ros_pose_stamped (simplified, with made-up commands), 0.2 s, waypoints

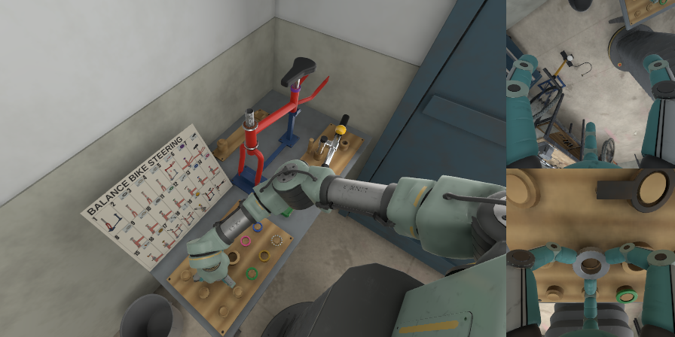R 469 -32 25, 0 0 -100, -56 -83 0, 39, tips 0 -28 132, 23 14 132, -24 14 132. L 408 351 593, 0 0 -100, 0 -100 0, 142, tips 0 82 147, 71 -41 147, -71 -41 147. Base. Camera 246 47 897, 34 -45 -82, -82 -57 -3
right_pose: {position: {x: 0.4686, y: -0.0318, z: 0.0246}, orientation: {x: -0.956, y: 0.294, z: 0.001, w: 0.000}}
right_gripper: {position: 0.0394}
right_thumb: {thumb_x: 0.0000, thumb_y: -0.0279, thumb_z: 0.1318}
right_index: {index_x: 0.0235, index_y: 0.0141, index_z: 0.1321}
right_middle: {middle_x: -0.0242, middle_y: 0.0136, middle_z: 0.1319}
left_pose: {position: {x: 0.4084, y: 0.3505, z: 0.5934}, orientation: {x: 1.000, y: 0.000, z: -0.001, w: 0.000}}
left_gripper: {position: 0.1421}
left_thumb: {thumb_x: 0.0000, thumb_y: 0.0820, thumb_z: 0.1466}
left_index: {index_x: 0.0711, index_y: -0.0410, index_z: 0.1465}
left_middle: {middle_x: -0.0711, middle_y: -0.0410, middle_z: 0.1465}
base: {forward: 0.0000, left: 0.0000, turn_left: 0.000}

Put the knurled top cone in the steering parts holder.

right_pose: {position: {x: 0.4691, y: -0.0317, z: 0.0206}, orientation: {x: -0.956, y: 0.294, z: 0.000, w: 0.000}}
right_gripper: {position: 0.0246}
right_thumb: {thumb_x: 0.0000, thumb_y: -0.0200, thumb_z: 0.1272}
right_index: {index_x: 0.0097, index_y: 0.0085, index_z: 0.1250}
right_middle: {middle_x: -0.0099, middle_y: 0.0076, middle_z: 0.1239}
left_pose: {position: {x: 0.4084, y: 0.3506, z: 0.5933}, orientation: {x: 1.000, y: 0.000, z: -0.001, w: 0.000}}
base: {forward: -0.0001, left: -0.0001, turn_left: 0.000}
